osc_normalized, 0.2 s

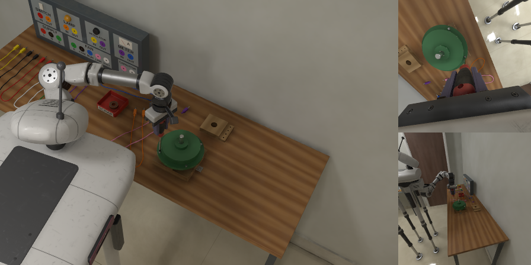R 558 -149 219, 0 0 -100, -90 43 0, 32. Base. Camera -461 -525 1569, 61 14 -78, 32 -94 8

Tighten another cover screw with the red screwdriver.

[0.002, -0.001, -0.038, -0.001, 0.004, 0.220, 0.98, 0.000, 0.000, 0.000]
